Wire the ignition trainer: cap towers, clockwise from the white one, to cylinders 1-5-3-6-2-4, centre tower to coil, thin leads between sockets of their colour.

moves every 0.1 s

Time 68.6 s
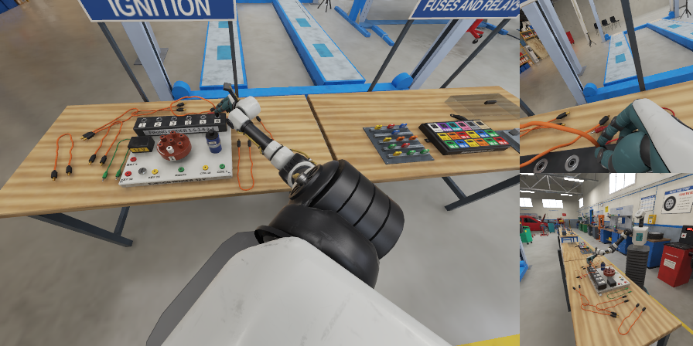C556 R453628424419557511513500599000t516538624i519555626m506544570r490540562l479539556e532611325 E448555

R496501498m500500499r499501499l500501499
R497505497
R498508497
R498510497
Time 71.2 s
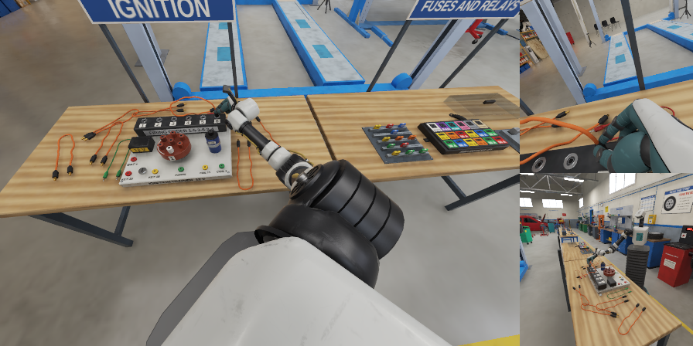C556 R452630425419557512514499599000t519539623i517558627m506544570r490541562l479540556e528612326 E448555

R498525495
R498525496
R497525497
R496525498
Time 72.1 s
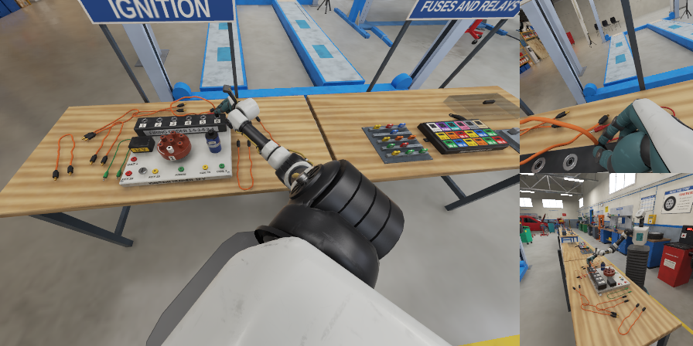C556 R452630426419557511513499599000t519538624i518557626m506544570r490541562l479540556e528612327 E448555

hold
R496526493495501497500
R496526491
R497526493
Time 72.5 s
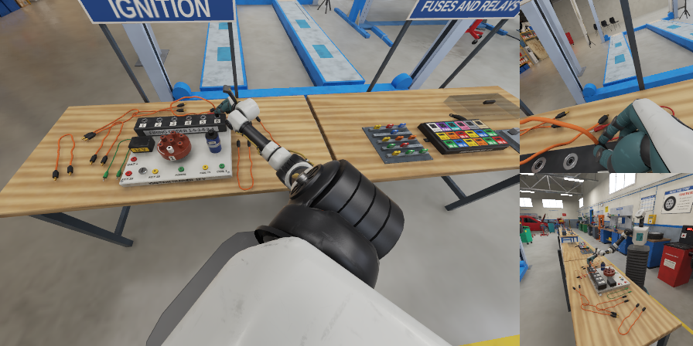C556 R452630425419557512514499599000t519539623i518558627m506544570r490541562l479540556e529612326 E448555

R499527496
R498527498
R497527499
R495527498
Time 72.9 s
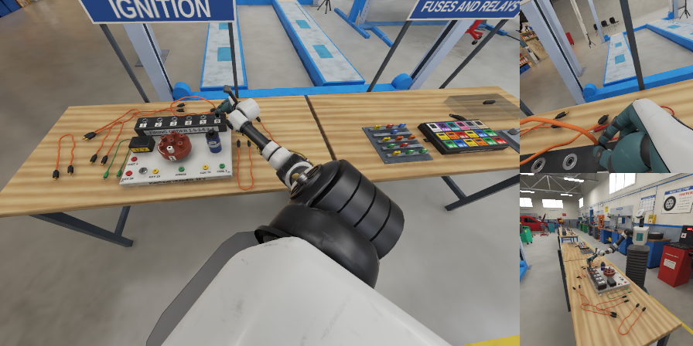C556 R453630426419557512514499599000t519538624i518557626m506544570r490541562l479540556e529612327 E448555

R493526497
R492526495495500497500
R492526493
R494526492
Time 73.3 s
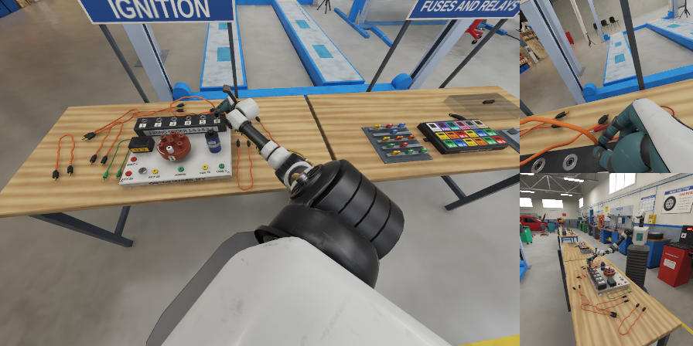C556 R452630426419557512514500599000t519538624i518557626m506544570r490541562l479540556e528612327 E448555

R496526492
R496526494
R496526496
hold
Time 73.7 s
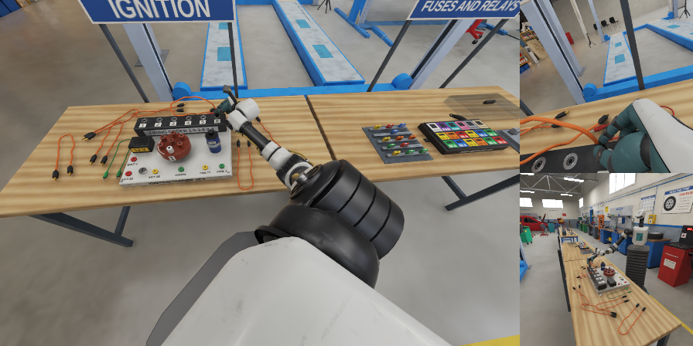C556 R452630425419557512514499599000t519539623i518558627m506544570r490541562l479540556e529612327 E448555

hold
R494527493
R493528491
R495528492
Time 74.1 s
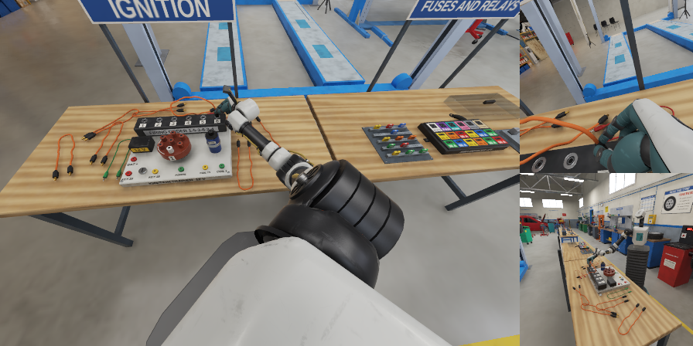C556 R452630425419557512514499599000t519539623i518559627m506544570r490541562l479540556e529612326 E448555

R498528493
R498528496
R498528498
R496528499
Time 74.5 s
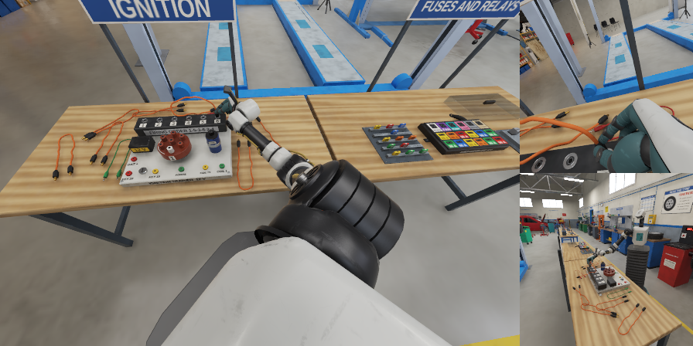C556 R453630426419557512514499599000t519539623i518557627m506544570r490541562l479540556e529612327 E448555

R494528499
R492528496
R491528494
R492528492
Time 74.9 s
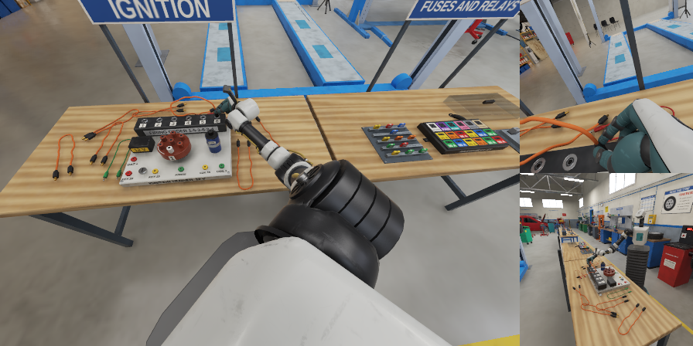C556 R452630426419557512514499599000t519538624i518557626m506544570r490541562l479540556e527612327 E448555

R493528490
R494528492
R496529495
hold
